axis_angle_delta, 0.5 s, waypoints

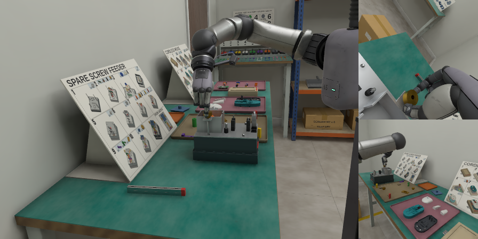R 493 43 144, 0 -2 -100, 26 96 -2, 10, tips 12 23 104, 13 55 105, 5 37 56, -8 34 50. Base. Camera 614 802 369, -6 -95 -30, -99 8 -6

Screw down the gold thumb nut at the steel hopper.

position: -0.1 0.1 0.0; rotation: 0.01 -0.01 -1.00 58.8; gripper: 0.0; thumb: 0.3 1.6 -0.5; index: 0.2 -1.5 -0.5; middle: 0.0 0.1 -0.2; ring: 0.0 0.1 -0.2
base: 0.0 0.0 0.0
